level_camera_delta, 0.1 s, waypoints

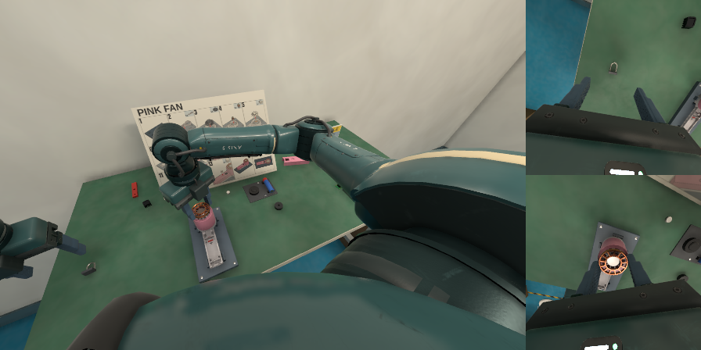R -171 406 281, 0 100 0, 58 0 82, 48. L -433 387 138, -8 98 15, 86 0 51, 78. Base. Camera 501, 0 71 71, 100 0 0

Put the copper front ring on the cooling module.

R500508500500500500490 L500500500501502501500 B500500500
